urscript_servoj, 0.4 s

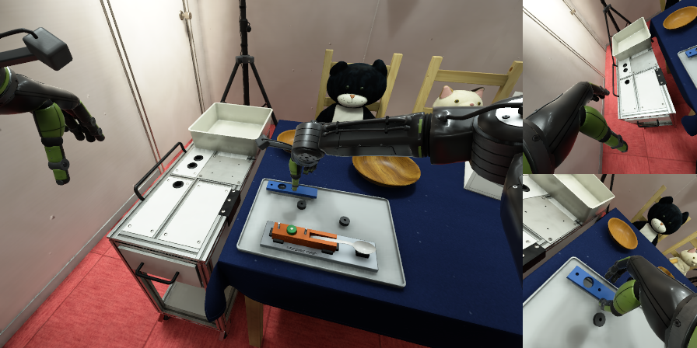R joints 106 29 -121 86 67 -58 86, 617 -170 62, 0 2 -100, 96 -29 -1, 41, tips 15 19 124, 24 75 125, 7 75 125, -10 40 66, -21 39 59. L joints 98 55 -60 112 -103 101 -128, 462 243 295, 0 0 -100, -100 0 0, 96, tips 15 12 123, 21 -106 124, 4 -106 125, -13 -107 122, -28 -104 102. Torso joints 266. Base. Camera 108 -9 516, 77 -9 -64, -12 -99 0
servoj([1.8417, 0.5011, -2.1134, 1.4933, 1.1645, -1.0125, 1.4948]) # right
rq_move(146) # right
set_thumb([0.015, 0.019, 0.124]) # right
set_index([0.024, 0.075, 0.125]) # right
set_middle([0.007, 0.075, 0.125]) # right
set_ring([-0.010, 0.040, 0.066]) # right
set_little([-0.021, 0.039, 0.059]) # right
servoj([1.7187, 0.9667, -1.0498, 1.9614, -1.7915, 1.7658, -2.2420]) # left
rq_move(0) # left
set_thumb([0.015, 0.012, 0.123]) # left
set_index([0.021, -0.106, 0.124]) # left
set_middle([0.004, -0.106, 0.125]) # left
set_ring([-0.013, -0.107, 0.122]) # left
set_little([-0.028, -0.104, 0.102]) # left
set_torso([0.266])
set_base([0.000, 0.000, 0.0000])

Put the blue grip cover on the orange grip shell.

servoj([1.8326, 0.4664, -2.1295, 1.4758, 1.1571, -1.0560, 1.5752]) # right
set_index([0.024, 0.074, 0.125]) # right
set_little([-0.022, 0.039, 0.059]) # right
servoj([1.7163, 0.9690, -1.0501, 1.9643, -1.7919, 1.7631, -2.2409]) # left
set_torso([0.267])
set_base([0.000, 0.000, -0.0003])
